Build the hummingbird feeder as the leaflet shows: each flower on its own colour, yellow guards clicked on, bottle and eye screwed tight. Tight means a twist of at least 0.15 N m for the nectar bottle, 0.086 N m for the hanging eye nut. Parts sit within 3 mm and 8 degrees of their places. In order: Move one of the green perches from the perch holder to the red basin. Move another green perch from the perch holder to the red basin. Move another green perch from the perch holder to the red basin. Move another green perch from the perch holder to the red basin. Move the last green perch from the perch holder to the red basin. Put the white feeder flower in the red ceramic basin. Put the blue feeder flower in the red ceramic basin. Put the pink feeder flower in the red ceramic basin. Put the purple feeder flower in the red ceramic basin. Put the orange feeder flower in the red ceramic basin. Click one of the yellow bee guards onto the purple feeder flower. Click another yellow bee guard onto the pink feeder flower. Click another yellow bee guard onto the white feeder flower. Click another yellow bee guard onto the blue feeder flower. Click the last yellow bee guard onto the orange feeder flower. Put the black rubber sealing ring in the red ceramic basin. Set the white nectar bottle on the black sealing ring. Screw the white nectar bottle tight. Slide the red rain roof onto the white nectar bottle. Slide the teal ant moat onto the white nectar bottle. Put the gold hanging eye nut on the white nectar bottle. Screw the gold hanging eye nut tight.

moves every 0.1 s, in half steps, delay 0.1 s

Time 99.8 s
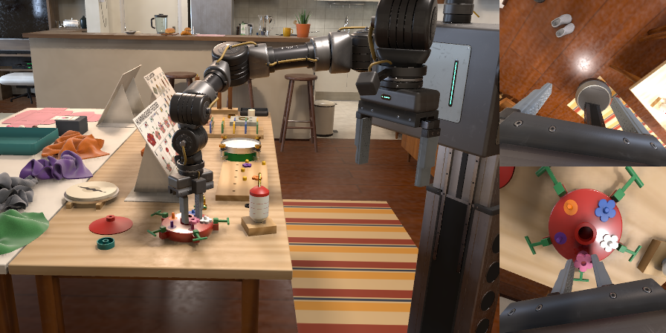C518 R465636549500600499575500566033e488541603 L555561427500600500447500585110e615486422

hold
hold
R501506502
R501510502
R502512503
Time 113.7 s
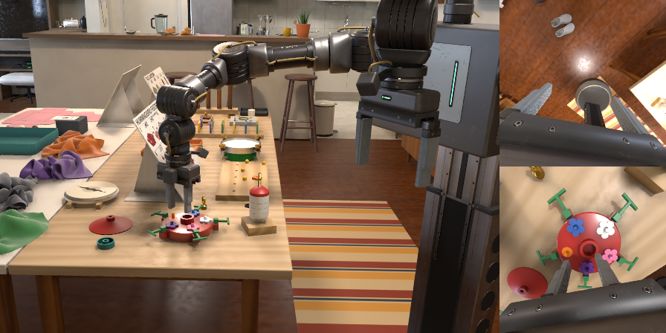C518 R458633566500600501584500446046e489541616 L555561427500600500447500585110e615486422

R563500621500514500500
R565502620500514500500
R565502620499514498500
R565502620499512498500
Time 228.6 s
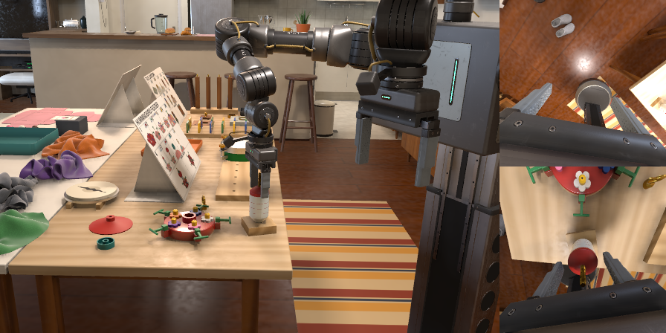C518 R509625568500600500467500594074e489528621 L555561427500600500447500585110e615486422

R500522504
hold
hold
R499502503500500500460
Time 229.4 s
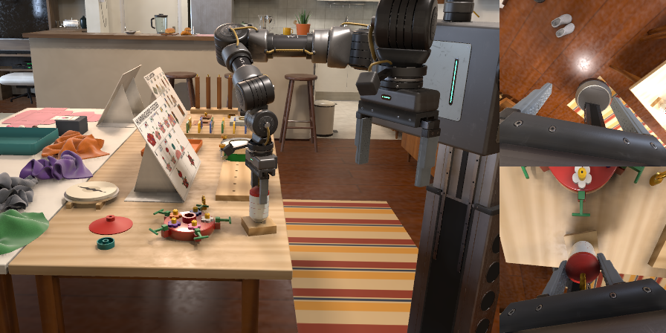C518 R509628568500600501467499594053e489530621 L555561427500600500447500585110e615486422

R499502503500500500490
R501502502498500501490
hold
R500502504
hold
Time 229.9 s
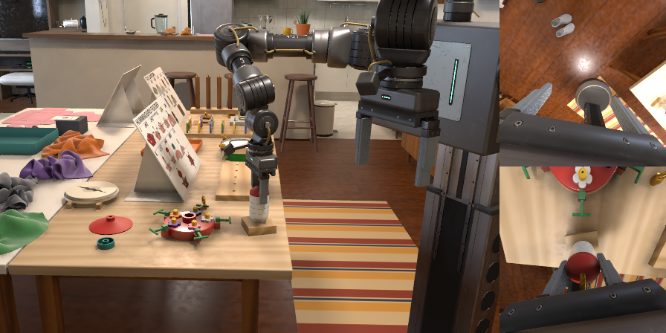C518 R509628568499600500467500594053e489530621 L555561427500600500447500585110e615486422

hold
hold
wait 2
R501486502
R499468503
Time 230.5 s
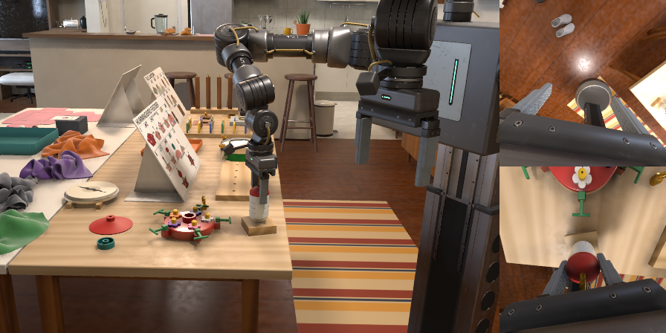C518 R509627568500600500467500594053e489530621 L555561427500600500447500585110e615486422

R499450503
R500440504e501444477
R500430504
R499428503
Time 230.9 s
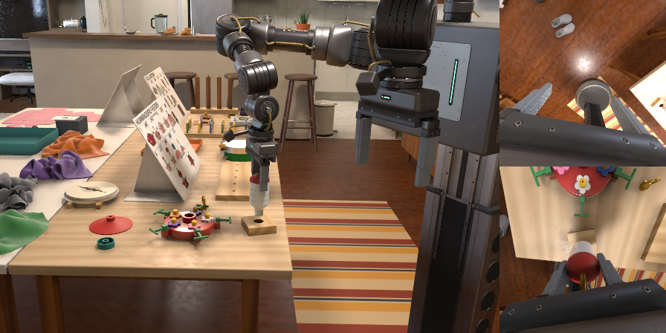C518 R509615568499600500467500594053e490520623 L555561427500600500447500585110e615486422

R499442503
R500460504
R500482504
R499494503
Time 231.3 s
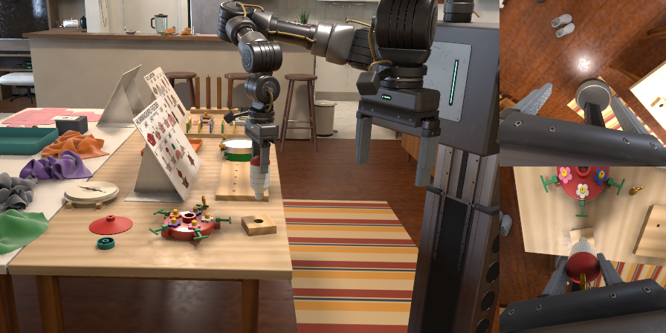C518 R509605568499600500467500594053e491514625 L555561427500600500447500585110e615486422

hold
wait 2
B501500501
B509500509
B523500524
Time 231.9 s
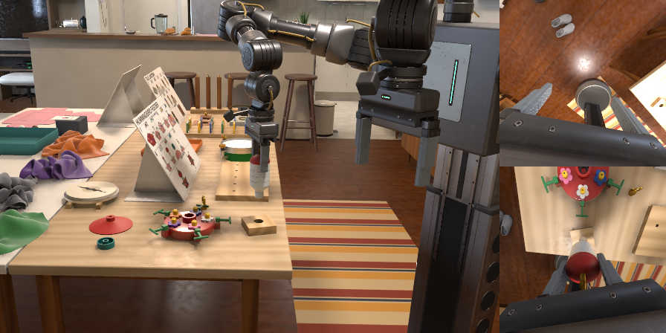C518 R509605567499600500467500594053e489514623 L555561427500600500447500585110e615486421

L497504499 B538501540
R492506491 B548502551
B550503552
L503512485 B547502547
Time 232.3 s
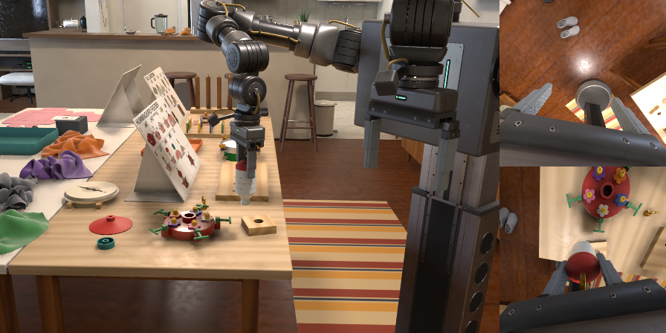C518 R497605549500600499458501591053e473514600 L557560415500600499439501579110e618486412

B537501535
R508496507500500500500 B521501521
L508484523
hold
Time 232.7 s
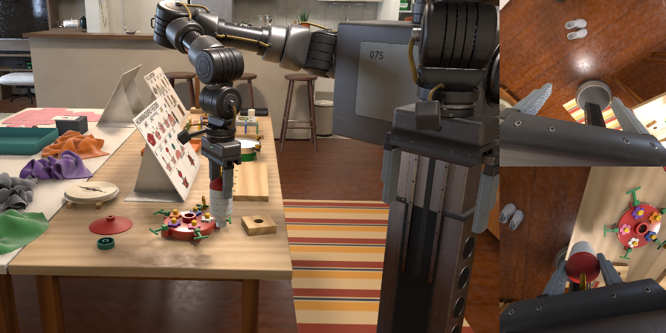C518 R484606520501600502448499585053e457512571 L559563392501600501430500572110e625486402

R522492522
hold
hold
hold
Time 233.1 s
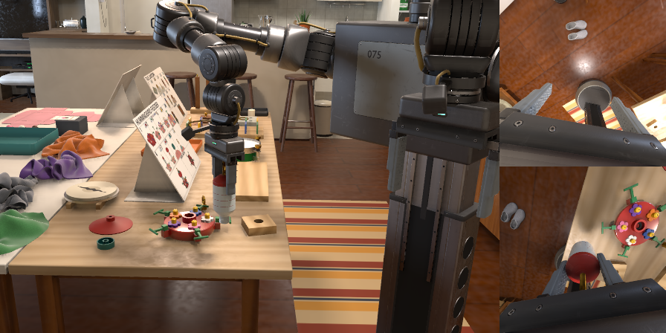C518 R489604526499600499448500585053e458512572 L564559399499600499431500572110e625486402

hold
R491508496 L488508495
hold
hold
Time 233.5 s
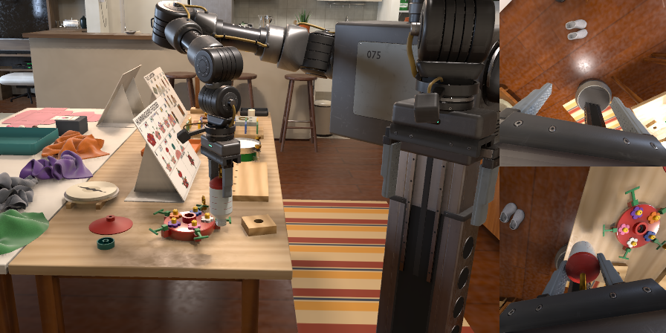C518 R485606523501600501448500586053e457513572 L559562395501600501431500572110e623487402

R507482505 B500500500
R497470499
R490454503502492499500e510452513
R491448517500482500500e514444524
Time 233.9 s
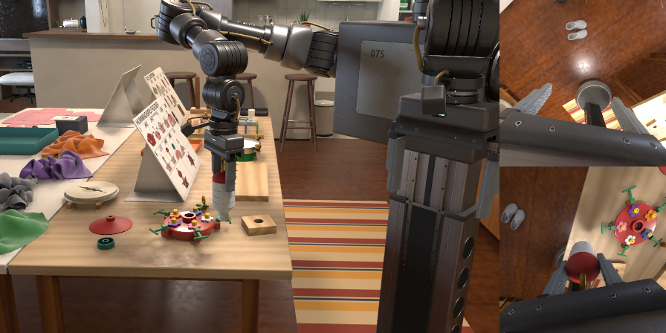C518 R486601524500600500448500585053e458508574 L561561396500600500431500572110e623487402

R485458538500456500500e509466545
R477476557500432500500e503496563
R468494562500420500500e501510571 L503500505
R464504559500416500500
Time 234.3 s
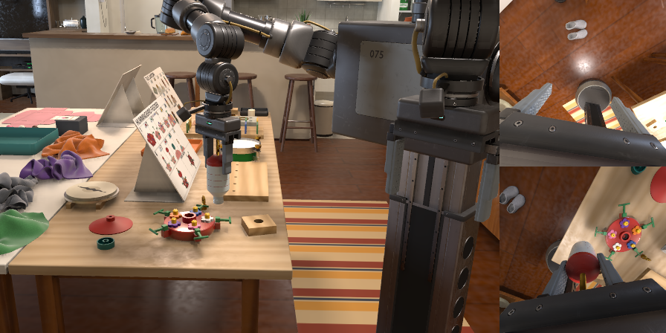C518 R483594530500600500426500567053e460503583 L561561396500600500431500572110e623487402

R466512558501414502500
R470514556499414503500
R472520557499414503500
R472524557501414502500e506530552
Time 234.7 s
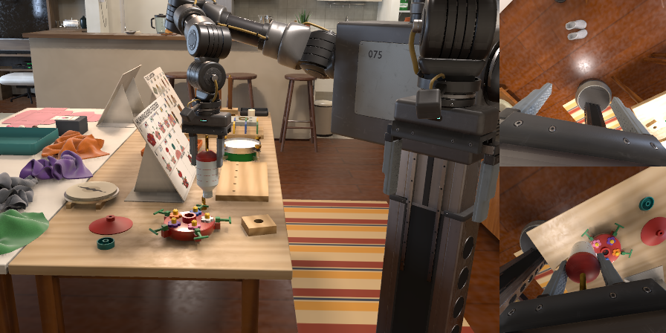C518 R474596543500600500400500506053e461510602 L561561396500600500431500572110e623487402

R471530555500416500500e509530545
R471534551500416500500e509530545
R472538548500416500500e509532541
R474538547501416502500e508532535
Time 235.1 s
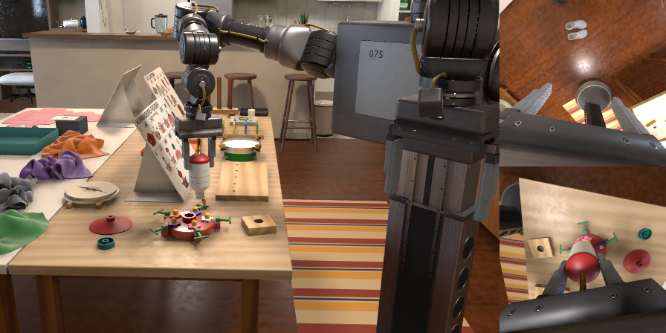C518 R468602554500600499414500449053e464516614 L561561396500600500431500572110e623487402

R476542548501426502500
R478546547500440500500
R484544532500464500500
R493536516
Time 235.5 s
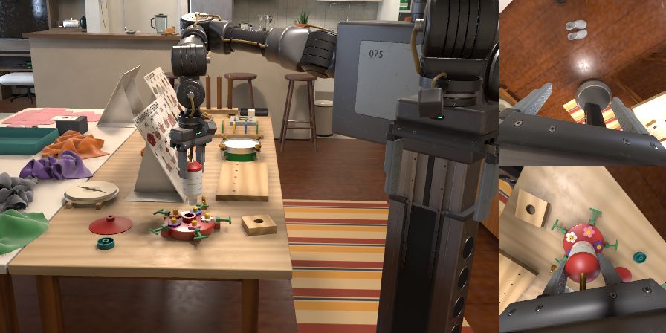C518 R464610562500600500444500417053e466522621 L561561396500600500431500572110e623487402

R499522503
R503510501
hold
R504502503
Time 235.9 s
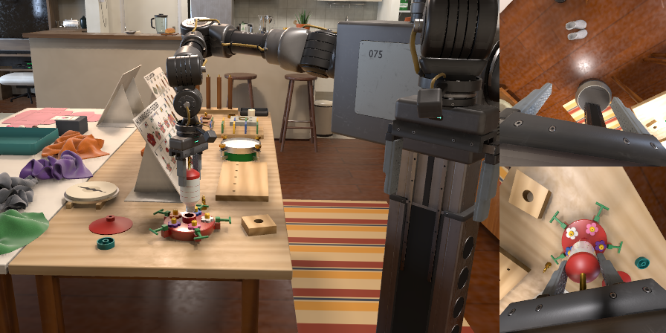C518 R462615564500600500450500414053e466524622 L561561396500600500431500572110e623487402

hold
R503502501500498500500
hold
hold
